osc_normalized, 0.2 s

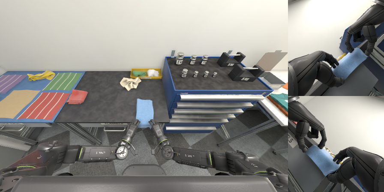R 404 -52 798, 69 28 -67, 62 25 74, 38, tips 12 14 105, 20 64 105, 5 64 105, -8 33 55, -18 33 50. L 404 44 797, 69 -27 -67, -62 25 -74, 37, tips 13 -15 105, 20 -64 105, 5 -64 105, -8 -34 55, -18 -33 50. Base. Head 0 50. Camera 129 0 1448, 64 0 -77, 0 -100 0

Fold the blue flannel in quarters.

[-0.011, -0.008, 0.031, -0.042, 0.098, 0.000, -0.33, 0.000, -0.063, 0.000, -0.002, 0.060, 0.001, 0.000, 0.075, 0.002, 0.000, 0.000, 0.000, 0.000, 0.000, 0.000, -0.013, 0.008, 0.032, 0.041, 0.097, 0.000, -0.33, 0.001, 0.059, 0.001, 0.001, -0.064, -0.001, 0.000, -0.079, 0.000, 0.000, 0.000, 0.000, 0.000, 0.000, 0.000, 0.000, 0.000, 0.000, 0.000, 0.000]
